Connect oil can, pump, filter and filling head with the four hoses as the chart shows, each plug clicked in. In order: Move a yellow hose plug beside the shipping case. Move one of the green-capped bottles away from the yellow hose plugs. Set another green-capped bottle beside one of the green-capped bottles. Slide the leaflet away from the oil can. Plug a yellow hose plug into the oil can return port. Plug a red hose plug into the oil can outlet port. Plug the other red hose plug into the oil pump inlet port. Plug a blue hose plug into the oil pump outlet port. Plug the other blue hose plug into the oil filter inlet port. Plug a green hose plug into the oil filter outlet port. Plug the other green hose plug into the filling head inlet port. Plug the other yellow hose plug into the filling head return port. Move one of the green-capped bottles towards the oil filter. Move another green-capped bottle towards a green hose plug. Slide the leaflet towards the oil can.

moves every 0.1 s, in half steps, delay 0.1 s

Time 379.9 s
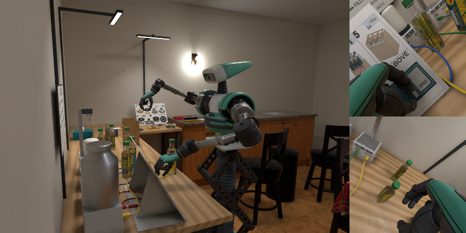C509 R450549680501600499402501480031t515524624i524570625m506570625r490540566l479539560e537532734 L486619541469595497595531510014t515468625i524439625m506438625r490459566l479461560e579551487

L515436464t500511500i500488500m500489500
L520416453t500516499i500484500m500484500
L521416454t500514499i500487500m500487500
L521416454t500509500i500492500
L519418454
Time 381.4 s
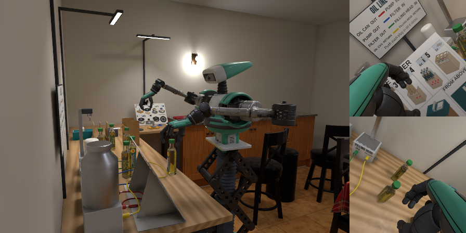C509 R450549680501600499402500480031t515524624i524570625m506570625r490540566l479539560e537532734 L498569514469595497595531510050t515486625i524421625m506421625r490459566l479461560e617533490

hold
hold
hold
hold
hold
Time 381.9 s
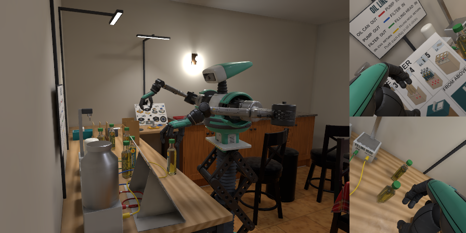C509 R450549680501600499402501480031t515524624i524570625m506570625r490540566l479539560e537532734 L498569514469595497595531510050t515486625i524421625m506421625r490459566l479461560e617533490

hold
hold
hold
hold
hold
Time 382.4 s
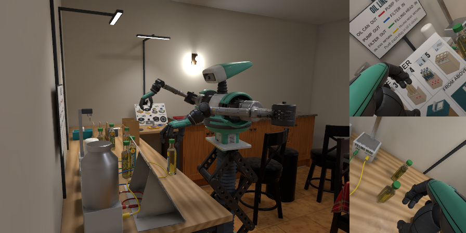C509 R450549680501600499402501480031t515524624i524570625m506570625r490540566l479539560e537532734 L498570514469595497595531510050t515486625i524421625m506421625r490459566l479461560e617533490

done
